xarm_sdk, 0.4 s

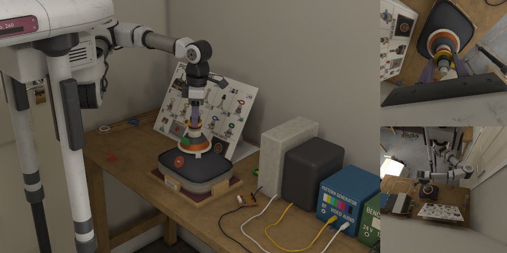R 581 -84 993, -3 4 -100, -68 -74 -1, 45. Base. Camera -332 -1087 1635, 60 67 -44, 75 -67 0
arm.set_servo_cartesian([581.2, -84.4, 992.5, -179.7, 2.9, -42.5])
arm.set_gripper_position(346)
base.move(0.0, 0.0, 0.0)

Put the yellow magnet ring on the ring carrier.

arm.set_gripper_position(447)
